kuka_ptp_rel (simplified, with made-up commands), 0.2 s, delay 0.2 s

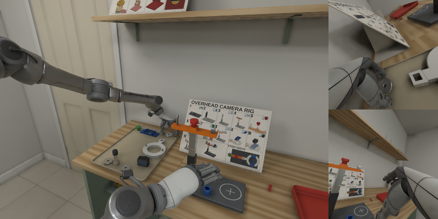R joints 32 17 -50 84 -28 -21 87, 708 78 224, 46 59 -66, 75 14 64, 104, tips 9 -10 133, 25 112 135, 6 113 135, -11 113 131. L joints 29 52 -16 38 84 -44 -44, 612 701 20, 0 0 -100, -100 9 0, 60, tips 12 -13 134, 26 -89 136, 7 -89 135, -11 -43 71. Torso joints 860. Base. Camera 640 -343 624, -5 92 -38, 100 5 -1

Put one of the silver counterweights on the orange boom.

L: PTP_REL {A1 -0.04, A2 0.02, A3 0.02, A4 0.05, A5 0.01, A6 0.00, A7 0.01}
L: GRIP(46.5)
L: SET_thumb({thumb_x 0.6, thumb_y -2.5, thumb_z 0.0})
L: SET_index({index_x 0.0, index_y 3.6, index_z 0.1})
L: SET_middle({middle_x 0.0, middle_y 2.0, middle_z 0.0})
